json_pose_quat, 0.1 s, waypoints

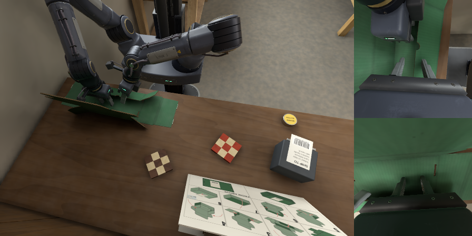R 415 -185 855, 1 0 -100, -3 -100 0, 40. L 392 -84 894, 22 -39 -90, -97 2 -25, 45. Base. Camera 776 260 1548, -44 -12 -89, -20 98 -4
{"right": {"position": [0.415, -0.185, 0.855], "rotation": [0.001, -1.000, 0.014, -0.003], "gripper": 0.040}, "left": {"position": [0.392, -0.084, 0.894], "rotation": [0.051, 0.662, -0.714, 0.223], "gripper": 0.045}, "base": [0.000, 0.000, 0.000]}

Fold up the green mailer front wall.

{"right": {"position": [0.412, -0.185, 0.849], "rotation": [-0.002, -1.000, 0.012, 0.002]}, "left": {"position": [0.395, -0.084, 0.889], "rotation": [0.039, 0.661, -0.715, 0.225], "gripper": 0.044}, "base": [0.000, 0.000, -0.001]}
